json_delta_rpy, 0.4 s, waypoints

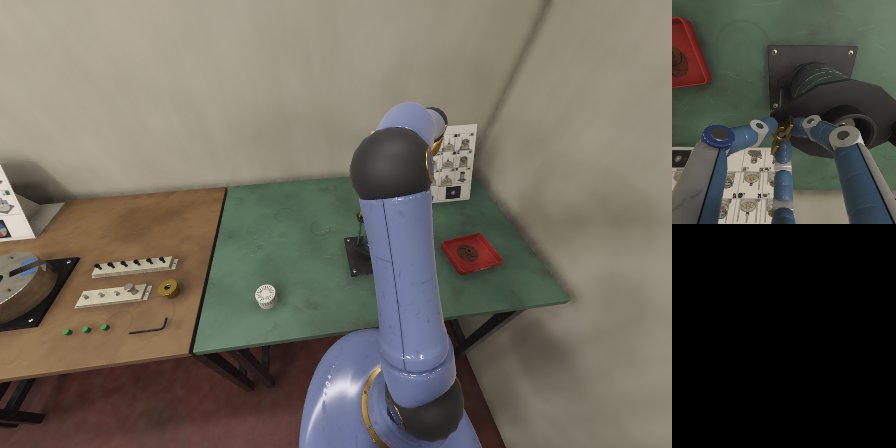R 511 -139 1089, 1 0 -100, 50 86 1, 13, tips 0 -16 146, 12 6 145, -13 6 145. Base. Head -9 49. Camera 17 139 1618, 65 -10 -75, -15 -99 0

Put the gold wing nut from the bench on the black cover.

{"arm": {"position": {"x": 0.5, "y": -0.1, "z": -1.5}, "thumb": {"thumb_x": 0.0, "thumb_y": -0.2, "thumb_z": 0.1}, "index": {"index_x": 0.5, "index_y": 0.5, "index_z": 0.5}, "middle": {"middle_x": -0.5, "middle_y": 0.5, "middle_z": 0.6}}, "base": {"forward": 0.0, "left": 0.1, "turn_left": 0.0}}
